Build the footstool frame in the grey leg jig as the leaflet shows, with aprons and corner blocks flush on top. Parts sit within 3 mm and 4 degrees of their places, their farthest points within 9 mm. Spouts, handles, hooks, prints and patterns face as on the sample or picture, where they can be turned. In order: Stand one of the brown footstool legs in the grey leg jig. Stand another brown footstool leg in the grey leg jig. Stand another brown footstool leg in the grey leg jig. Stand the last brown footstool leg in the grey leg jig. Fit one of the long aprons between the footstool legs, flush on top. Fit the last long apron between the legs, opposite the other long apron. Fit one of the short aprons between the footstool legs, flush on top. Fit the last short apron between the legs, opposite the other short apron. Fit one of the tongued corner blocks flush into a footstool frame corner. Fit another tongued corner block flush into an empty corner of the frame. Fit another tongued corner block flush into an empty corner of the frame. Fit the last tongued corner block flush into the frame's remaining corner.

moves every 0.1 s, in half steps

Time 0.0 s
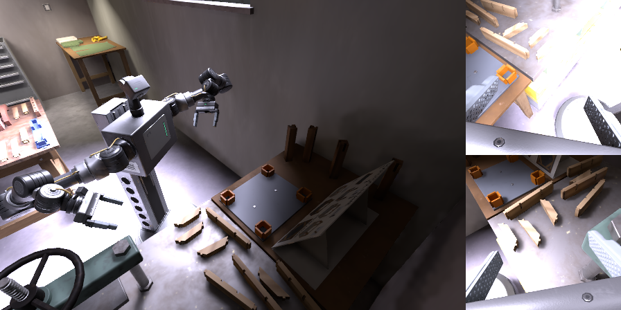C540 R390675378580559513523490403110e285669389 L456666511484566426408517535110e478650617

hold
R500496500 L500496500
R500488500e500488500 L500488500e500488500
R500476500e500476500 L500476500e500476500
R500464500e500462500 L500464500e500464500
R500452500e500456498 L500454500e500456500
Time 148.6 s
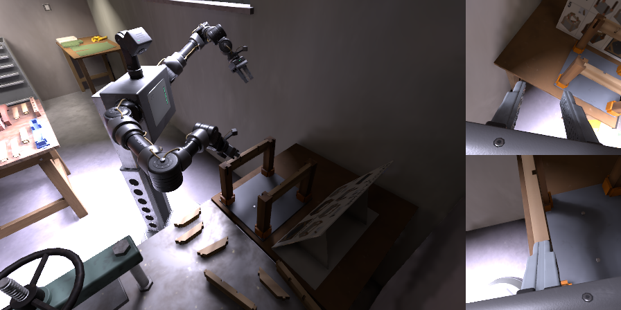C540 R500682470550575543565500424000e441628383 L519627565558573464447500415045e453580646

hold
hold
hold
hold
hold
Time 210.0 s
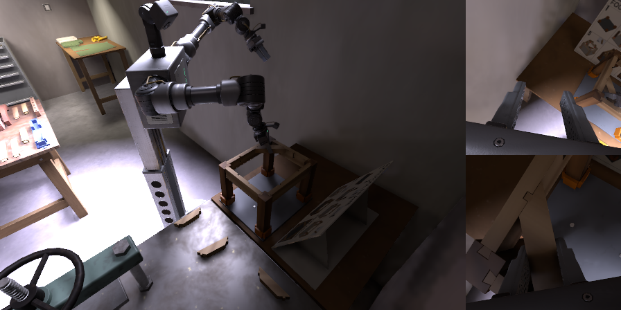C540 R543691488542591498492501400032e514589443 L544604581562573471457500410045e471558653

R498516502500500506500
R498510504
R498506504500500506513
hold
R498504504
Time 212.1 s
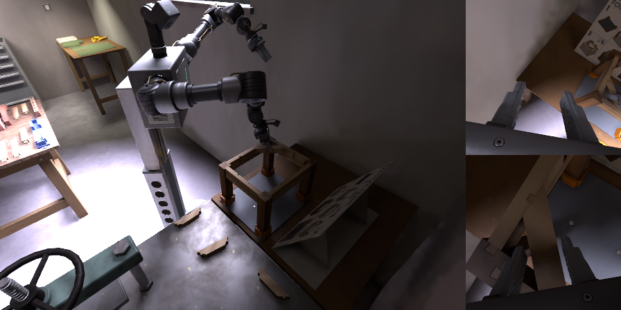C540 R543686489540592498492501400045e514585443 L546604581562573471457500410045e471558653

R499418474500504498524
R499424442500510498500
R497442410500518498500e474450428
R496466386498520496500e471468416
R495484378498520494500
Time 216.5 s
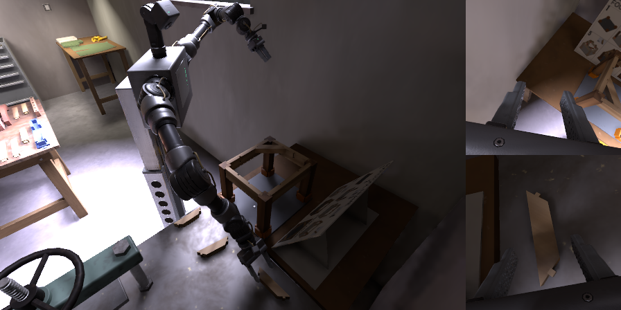C540 R523740350545575451426501433069e463630375 L545604581562573471457500410045e471558653

R530544468
R526542471
R519532477
R513522485
R506510492
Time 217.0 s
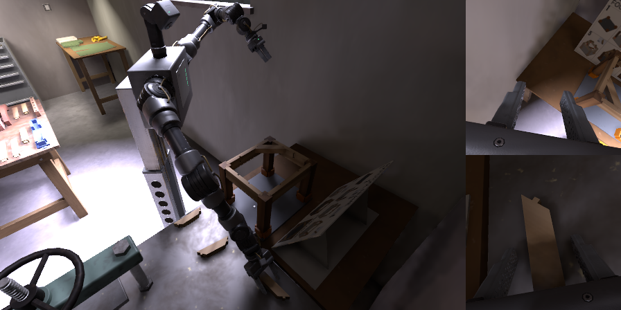C540 R529749344545575451426500433069e468641383 L546604581562573471457500410045e471558653

R502504498
hold
R500500500498500500460
R500500500498500500460
R500500500500500500460
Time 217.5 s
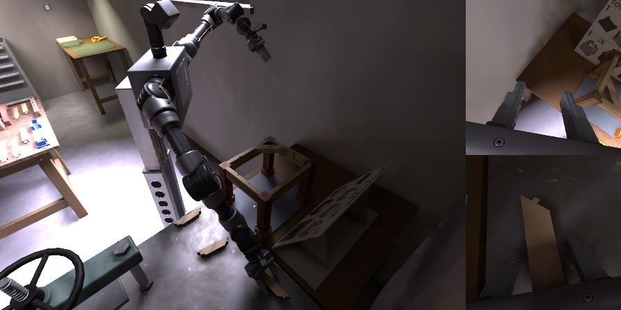C540 R530750344545574450426500433053e468642384 L546604581562573471457500410045e471558653

R500500500500500500460
R500500500500500500462
hold
hold
hold
R500480500
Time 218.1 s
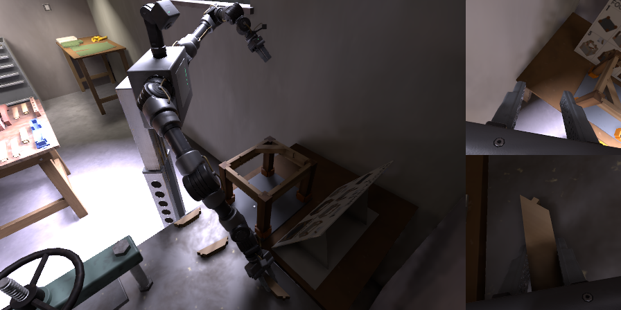C540 R530750344545574451426500433032e468642384 L546604581562573471457500410045e471558653

R500456502
R504428504500498498500
R511412513500496500500e486420455
R517400525500498500500e490418459
R522396537500502500500
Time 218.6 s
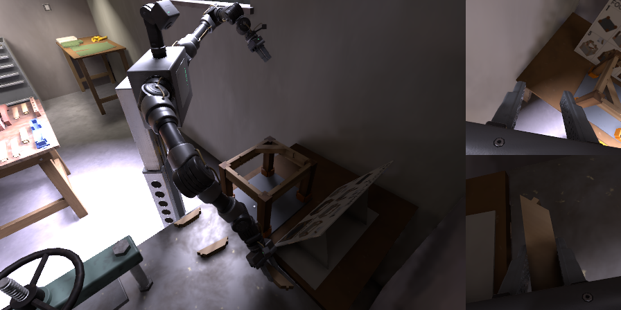C540 R532731347546574451427500432032e466626375 L545604581562573471457500410045e471558653

R520394543500500500500
R518390543502496500500
R512388539502492500500
R510388539500490500500
R510390539500488500500
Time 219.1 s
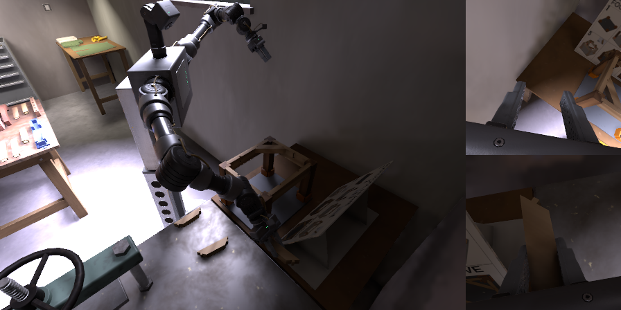C540 R535704357549574454431500428032e458611367 L545604581562573471457500410045e471558653

R514388541500484500500e469450482
R518388543500480500500
R521392547500476500500
R529402554500474500500
R539414562500470500500
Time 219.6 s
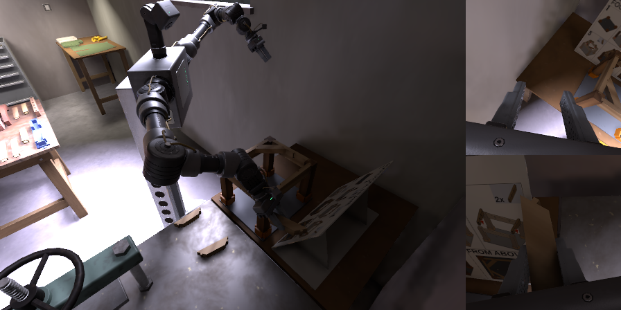C540 R540678368557574464445501416032e451601364 L545604581562573471457500410045e471558653

R548442575500466500500
R555468583500462500500
R553486583500460500500
R550492579500460500500e531494512
R542494574500458500500e525492511
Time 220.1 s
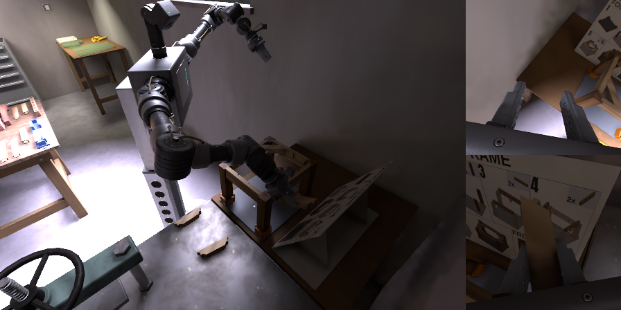C540 R553672388565574483475500403032e457598366 L546604581562573471457500410045e471558653

R538492570500458500500
R532492566500458500500 L498500500
R531494562500460500500
R527494560502460498500
R525496559502458500500
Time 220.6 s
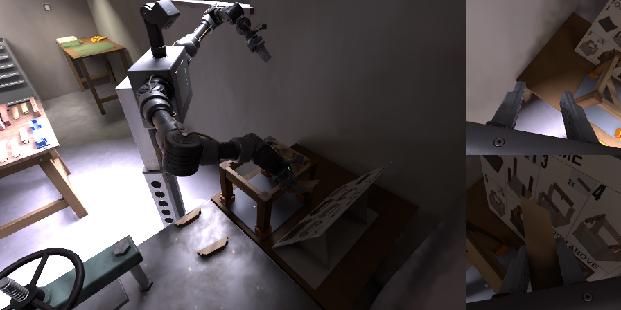C540 R561671403567574506509500400032e463598369 L546604581562573471457500410045e471558653

R521496555500458500500
R519496555500458500500
R515498553500460500500
R515498551500460500500
R513498551500460500500
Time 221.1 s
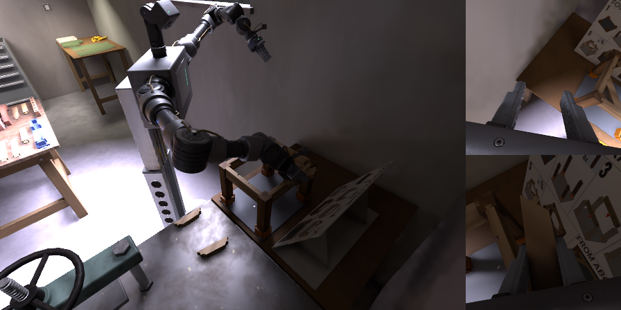C540 R565670416560574528543500410032e468598372 L546604581562573471457500410045e471558653

R511498549500460500500e529494518
R509500549500460500500e533492522
R507500548500458500500e535494524
R507500548502458500500e537496524
R503502548502460500500e537496526
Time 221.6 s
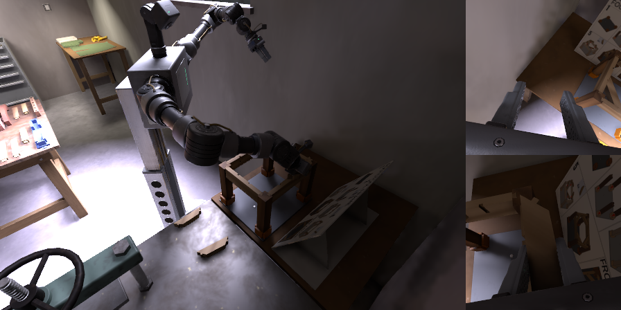C540 R567670428547574548571500430032e476597377 L546604581562573471457500410045e471558653

R503502548500460500500
R503502548500460498500
R501506550500460500500
R501506550500460500500
R499506550500458500500
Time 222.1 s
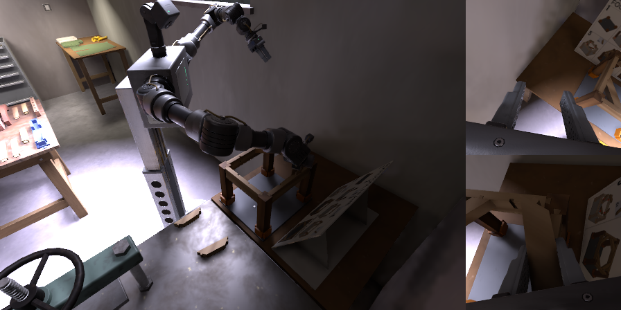C540 R568671440528574561591500458032e486596386 L546604581562573471457500410045e471557653

R499506550500458500500
R499510552500460500500
R501514556500462500500
R503524562498468500500
R504532566498476500500
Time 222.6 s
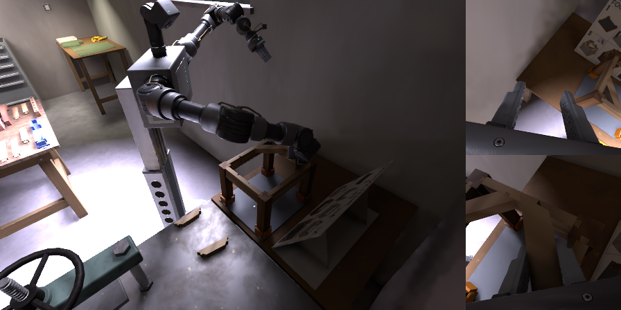C540 R568675454508574566599500488032e499597400 L546604581562573471457500410045e471557653

R503536550500486500500
R500536528
R500524508
hold
hold
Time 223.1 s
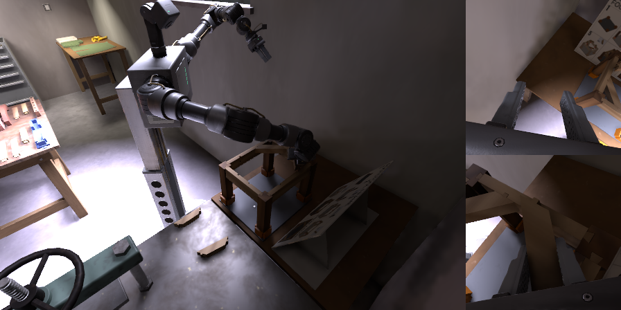C540 R569681459505574567600500492032e503601406 L546604581562573471457500410045e471557653

hold
hold
R500502500
R498506500
R496510498500498498500
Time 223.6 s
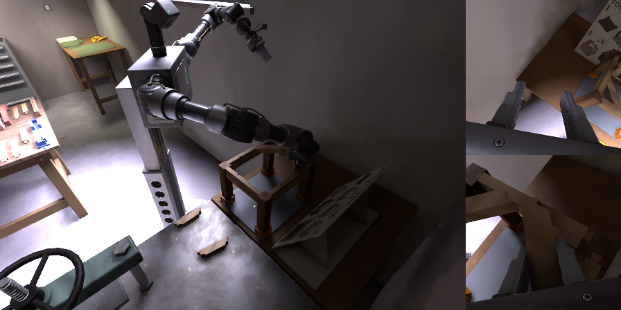C540 R568682459505574567600500492032e503601406 L546604581562573471457500410045e471557653

R498510498
R500510498
R500510502
R500512502
R500516500
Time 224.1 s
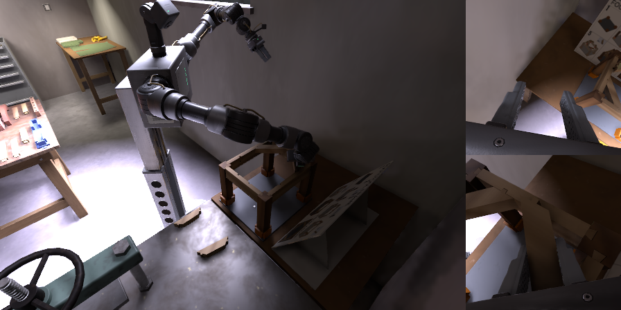C540 R568684459505574567600500493032e503603407 L545604581562573471457500410045e471557653

R500520500500500500500
R500524500
R500528500
R500530498498500500500
R498534498
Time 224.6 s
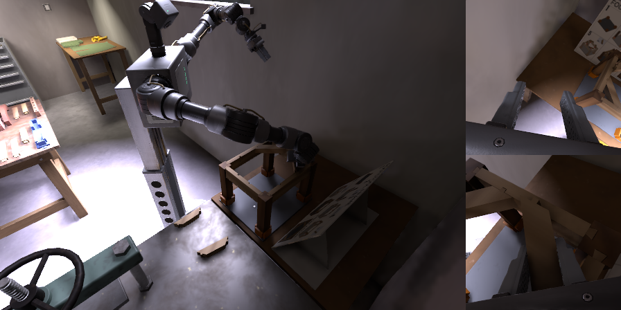C540 R568684459505574567600500492032e503604408 L545604581562573471457500410045e471557653

R498536500
R506504498500500500500
hold
R506502498
hold
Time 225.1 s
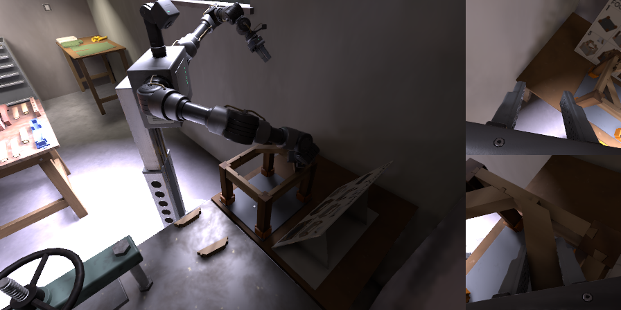C540 R568685459505574567600501492032e503604408 L545604581562573471457500410045e471558653

hold
hold
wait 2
R504506498
R504510498498500498500
R502516498
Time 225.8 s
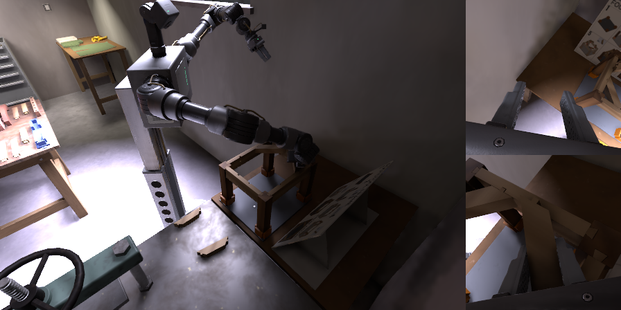C540 R568685459505574567600500492032e503604408 L545604581562573471457500410045e471557653

R502520498
R502524496496500500500
R502528496
R500534496
R500538496494500500500
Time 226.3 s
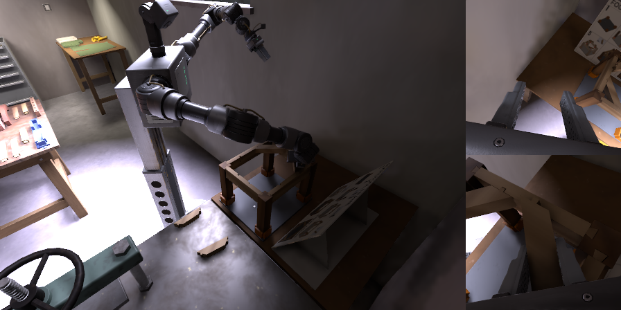C540 R568685459505574567600500492032e504604408 L544604581562573471457500410045e471557653

R500542496
R500546496
R500544496
R500546494
R500546494
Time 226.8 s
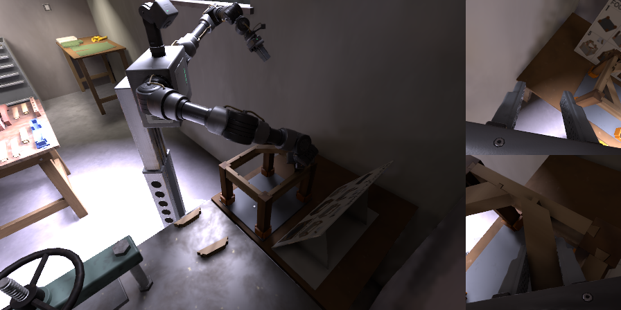C540 R568687459506574567600499492032e503606408 L544604581562573471457500410045e471557653

R498548494
R500550496494500502500
R500546494
R500546494
R498546494
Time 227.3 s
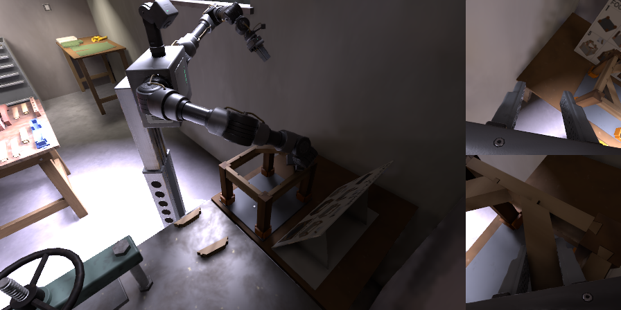C540 R568690459506574567600500492032e504608410 L544604581562573471457500410045e471557653

R500546496492500502500
R498546494492500502500
R498548494
hold
hold
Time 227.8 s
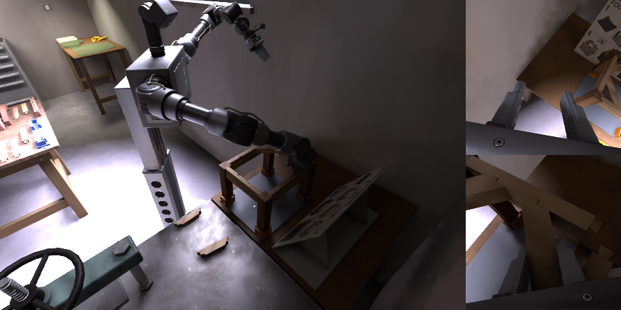C540 R568690459506575566600499492032e504608410 L544604582562573471457500410045e471557653

R502532496494500500500
R504516496498500500500
R506510498
R506506498500498498513
hold
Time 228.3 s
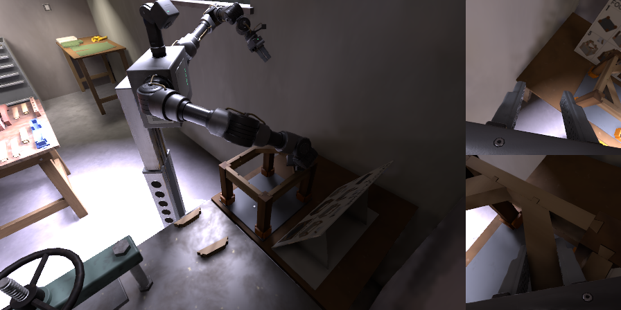C540 R568690459505574566600500492033e504607409 L545604581562573471457500410045e471558653

R504504498
hold
R502500498500500500500
hold
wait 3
R502484496
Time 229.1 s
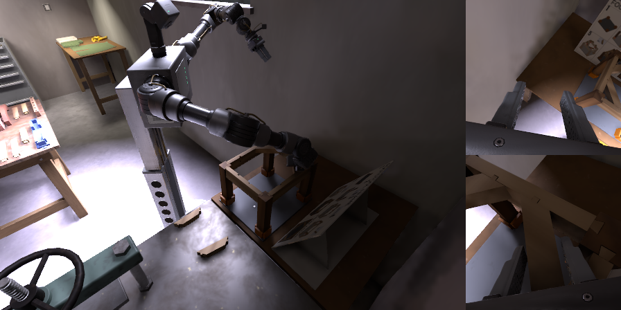C540 R569691459505575566600499493045e504607409 L545604581562573471457500410045e471557653

R500466492
R491446487500504500500
R473438486498506500524
R447440481498510500500
R425454480498512500500
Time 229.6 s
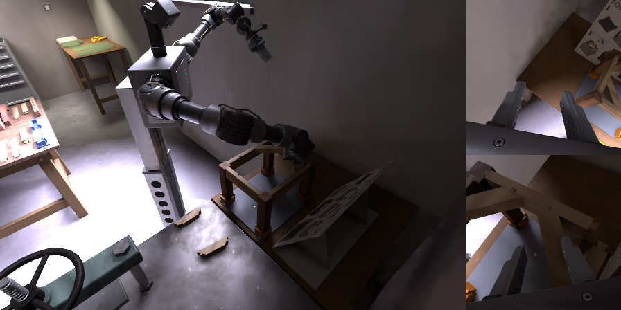C540 R562678456509575565599499488045e498598399 L546604581562573471457500410045e471557653

R419470481498512502500
R427480486498510502500
R443488489
R458492494500504502500
R480496499
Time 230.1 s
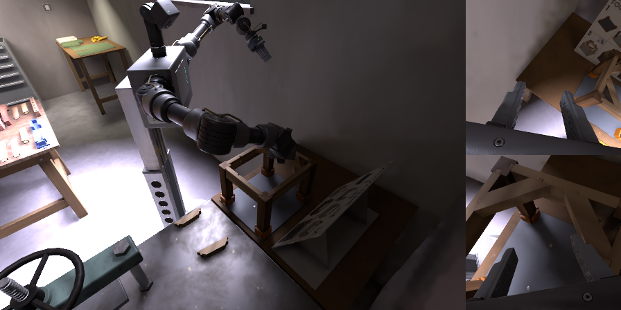C540 R548674453513576563598499481069e485594384 L546604581562573471457500410045e471557653

R492498500
hold
hold
hold
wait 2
B497500495
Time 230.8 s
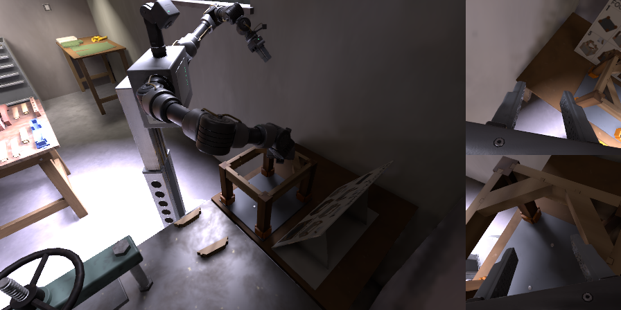C540 R547674453513576564598499481069e485594384 L546604581562573471457500410045e471557653

B487500482
L498500498 B474501463
R490496495 B463502444
R484494491 L482492491 B457503433
L483490489 B457503434
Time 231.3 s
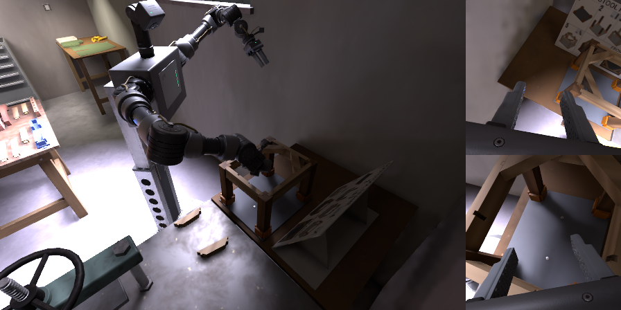C540 R518674431523576561594499466069e451594375 L537604558556573461443500418045e475557643

B460503440
L508504506 B469502455
B481501474
R514502509 L515508511
R512504505 L512506507
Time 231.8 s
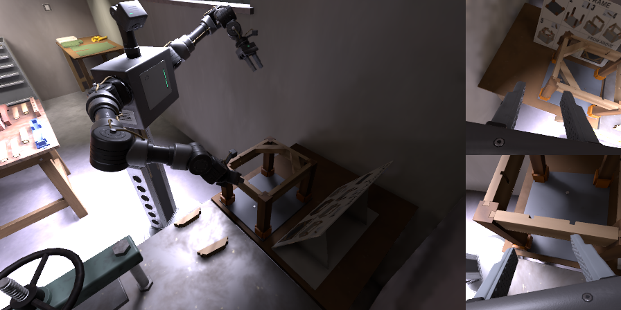C540 R496674420530576558589499455069e417594370 L529604544552573455434500425045e478557633

hold
R500502498500500500500
hold
hold
hold
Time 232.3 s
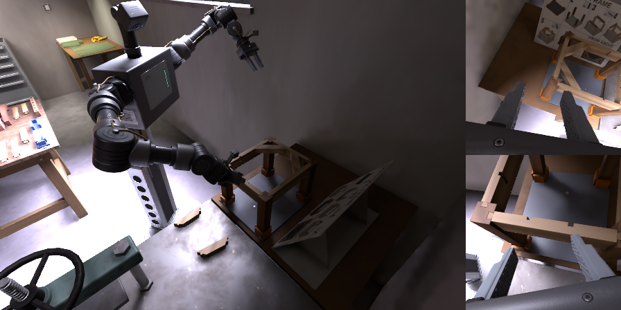C540 R496674420530576558589499455069e418594370 L529604544552573455434500425045e478558633

hold
hold
hold
hold
R482510499
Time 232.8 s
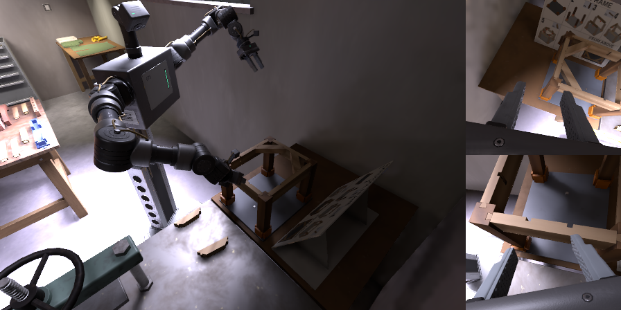C540 R497674420529576558589499455069e418594370 L530605544552573456434500424045e478558633

R466526500500502500500
R448544499498506500500
R436556498498510502500
R424566498498514502500
R418572497498516502500
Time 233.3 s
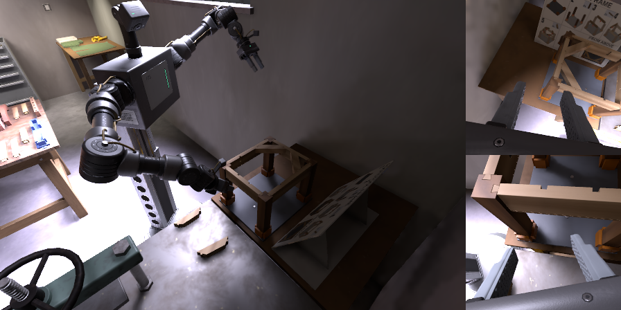C540 R483687420533577554586499449069e408600366 L530605544552573455434500425045e478558633

R414572497498516502500
R414574499498516502500
R416574499498516502500
R416572499498516502500e448530491
R416572497498516502500e448530493
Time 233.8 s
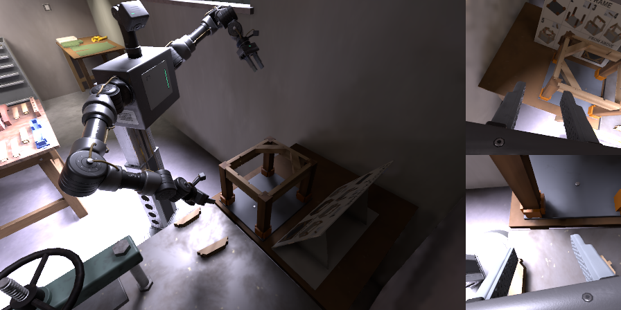C540 R462704420539579548578499438069e394609363 L530604544552573455434500425045e478558634

R416572497498516502500e442538495
R414574497498516502500
R414572497498516502500
R416572497500516502500
R416572497500516502500
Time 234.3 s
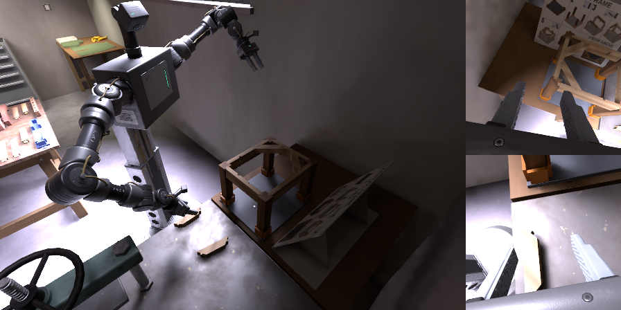C540 R441722419543580541569500428069e382618362 L529604544552573455434500424045e478558633

R422568498498514502500
R432558498498512502500e467536508
R448544499
R462530498
R482516499
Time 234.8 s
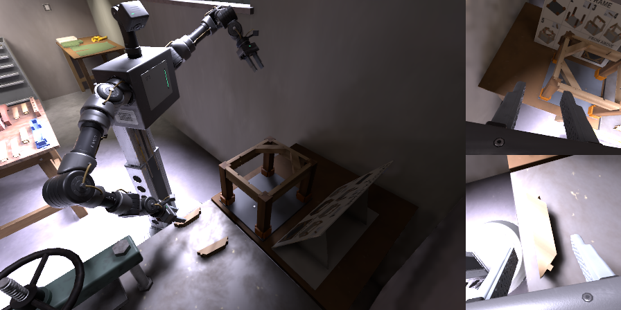C540 R428734419545581538564500423069e375625364 L529604544552573455434500425045e478558633

hold
hold
R500500502
hold
hold
R508514508
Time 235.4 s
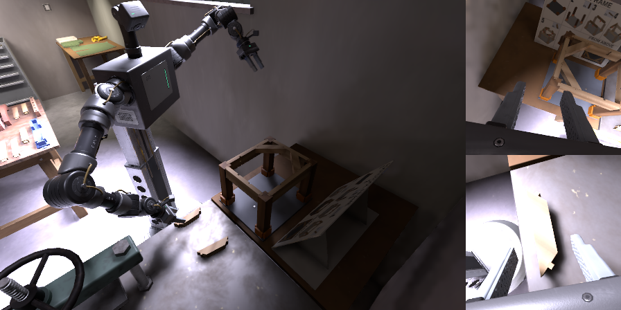C540 R427734419545581538564500423069e375625364 L530604544552573455434500424045e478558633

R517530515
R525546523
R531552524
R529552526
R525546521
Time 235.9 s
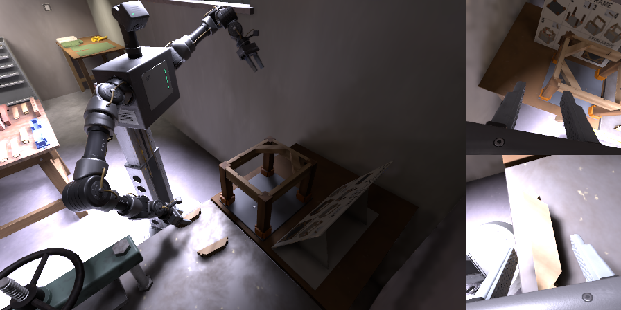C540 R433745424545581538564500423069e383635368 L530605544552573456434500424045e478558633

R519536517
R515526511
R510514507
hold
hold
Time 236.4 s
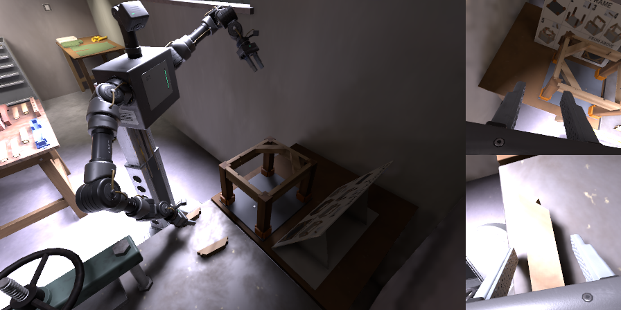C540 R436750426545581538564500423069e387641371 L530604544552573455434500424045e478558633

R498500500500502500460
R498500500500502500460
R498500500500500500460
R500498500500500500460
R500500500500500500460
